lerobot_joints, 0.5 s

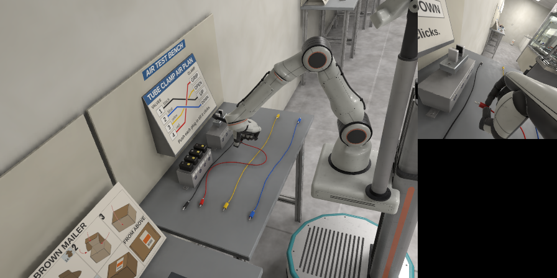R joints -14 20 118 -66 69 131, 566 -35 47, 23 -4 -97, -18 -98 0, 0, tips 25 51 155, 26 78 157, 9 63 90, -14 61 80, -31 60 73. Torso joints 525. Base. Camera 26 1228 1122, 39 -70 -60, -91 -40 -13
{"j1.pos": -13.7, "j2.pos": 20.2, "j3.pos": 117.6, "j4.pos": -66.0, "j5.pos": 68.5, "j6.pos": 131.5, "grip.pos": 0, "thumb_x.pos": 24.9, "thumb_y.pos": 51.5, "thumb_z.pos": 154.8, "index_x.pos": 26.2, "index_y.pos": 77.9, "index_z.pos": 157.4, "middle_x.pos": 9.4, "middle_y.pos": 63.4, "middle_z.pos": 89.5, "ring_x.pos": -14.3, "ring_y.pos": 60.5, "ring_z.pos": 80.2, "little_x.pos": -31.2, "little_y.pos": 59.6, "little_z.pos": 72.7, "t1.pos": 525.1, "forward.pos": 0.0, "left.pos": 0.0, "turn_left.pos": 0.0}

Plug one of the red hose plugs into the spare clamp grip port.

{"j1.pos": -12.7, "j2.pos": 20.0, "j3.pos": 119.3, "j4.pos": -67.8, "j5.pos": 62.1, "j6.pos": 131.3, "grip.pos": 0, "thumb_x.pos": 24.9, "thumb_y.pos": 58.5, "thumb_z.pos": 151.8, "index_x.pos": 27.1, "index_y.pos": 71.9, "index_z.pos": 154.4, "middle_x.pos": 9.4, "middle_y.pos": 64.4, "middle_z.pos": 88.5, "ring_x.pos": -14.3, "ring_y.pos": 61.5, "ring_z.pos": 79.2, "little_x.pos": -31.2, "little_y.pos": 59.6, "little_z.pos": 71.7, "t1.pos": 525.2, "forward.pos": 0.2, "left.pos": -0.2, "turn_left.pos": 0.0}
